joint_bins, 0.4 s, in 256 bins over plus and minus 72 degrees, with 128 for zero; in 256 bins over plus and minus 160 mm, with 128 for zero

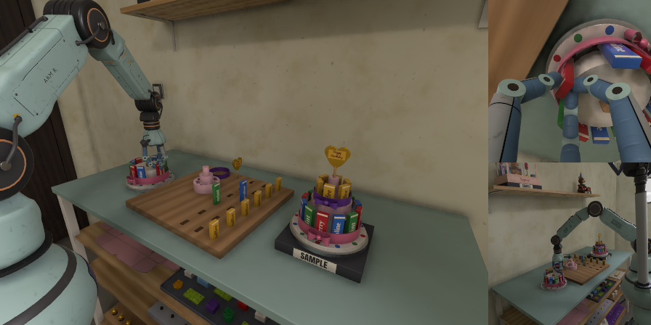R joints -26 41 87 -4 48 -63, 507 243 941, 0 -2 -100, -2 100 -2, 9, tips 0 -19 147, 7 6 144, -7 6 144. Torso joints 311. Base. Camera -73 -555 1286, 79 51 -34, 55 -84 0

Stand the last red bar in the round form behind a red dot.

128 128 128 128 128 128 55 128 123 128 136 132 129 119 132 129 128 128 128 128
